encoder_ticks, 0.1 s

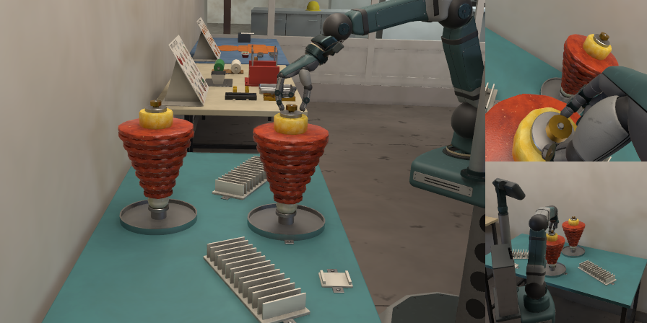R joints -65 13 90 37 24, 288 554 336, -19 18 -97, 69 72 0, 24, tips 14 20 124, 15 74 125, 6 44 74. Torso joints 474. Base. Camera -694 1650 665, 69 -65 -31, -68 -73 2
1308,2201,3070,2471,2322,24,14,20,124,15,74,125,6,44,74,474,0,0,2048

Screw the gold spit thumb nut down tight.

1309,2195,3046,2502,2322,28,15,16,124,15,78,125,6,44,74,474,0,0,2048
